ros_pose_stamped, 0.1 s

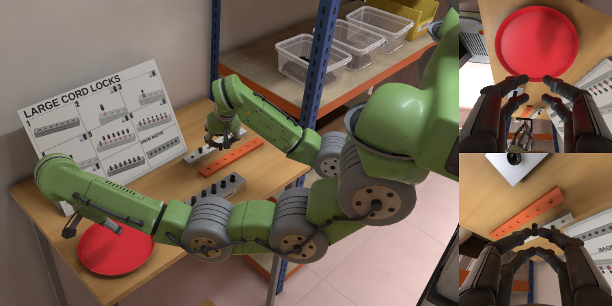R 591 -104 106, 31 -31 -90, 72 69 0, 8, tips 18 -13 146, 18 11 146, -18 5 146, -18 -5 145. L 607 303 104, 3 -45 -89, 100 7 0, 21, tips 18 19 146, 18 -19 146, -18 -18 146, -18 19 147. Base. Camera -24 780 943, 42 -64 -64, -81 -58 4
right_pose: {position: {x: 0.5915, y: -0.1039, z: 0.1058}, orientation: {x: 0.382, y: 0.896, z: -0.087, w: 0.208}}
right_gripper: {position: 0.0078}
right_thumb: {thumb_x: 0.0183, thumb_y: -0.0129, thumb_z: 0.1461}
right_index: {index_x: 0.0184, index_y: 0.0108, index_z: 0.1461}
right_middle: {middle_x: -0.0184, middle_y: 0.0050, middle_z: 0.1456}
right_ring: {ring_x: -0.0184, ring_y: -0.0053, ring_z: 0.1454}
left_pose: {position: {x: 0.6068, y: 0.3027, z: 0.1043}, orientation: {x: 0.665, y: 0.709, z: -0.160, w: 0.171}}
left_gripper: {position: 0.0214}
left_thumb: {thumb_x: 0.0183, thumb_y: 0.0185, thumb_z: 0.1461}
left_index: {index_x: 0.0184, index_y: -0.0189, index_z: 0.1462}
left_middle: {middle_x: -0.0184, middle_y: -0.0184, middle_z: 0.1464}
left_ring: {ring_x: -0.0184, ring_y: 0.0188, ring_z: 0.1466}
base: {forward: 0.0000, left: 0.0000, turn_left: 0.000}

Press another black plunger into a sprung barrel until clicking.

right_pose: {position: {x: 0.5622, y: -0.0840, z: 0.1050}, orientation: {x: 0.302, y: 0.927, z: -0.071, w: 0.210}}
right_gripper: {position: 0.0000}
right_thumb: {thumb_x: 0.0183, thumb_y: 0.0034, thumb_z: 0.1386}
right_index: {index_x: 0.0184, index_y: -0.0132, index_z: 0.1343}
right_middle: {middle_x: -0.0184, middle_y: -0.0172, middle_z: 0.1332}
right_ring: {ring_x: -0.0184, ring_y: 0.0153, ring_z: 0.1340}
left_pose: {position: {x: 0.6068, y: 0.3027, z: 0.1044}, orientation: {x: 0.665, y: 0.710, z: -0.159, w: 0.171}}
left_gripper: {position: 0.0215}
left_thumb: {thumb_x: 0.0183, thumb_y: 0.0191, thumb_z: 0.1460}
left_index: {index_x: 0.0184, index_y: -0.0191, index_z: 0.1463}
left_middle: {middle_x: -0.0184, middle_y: -0.0182, middle_z: 0.1467}
left_ring: {ring_x: -0.0184, ring_y: 0.0189, ring_z: 0.1466}
base: {forward: -0.0001, left: -0.0001, turn_left: 0.000}
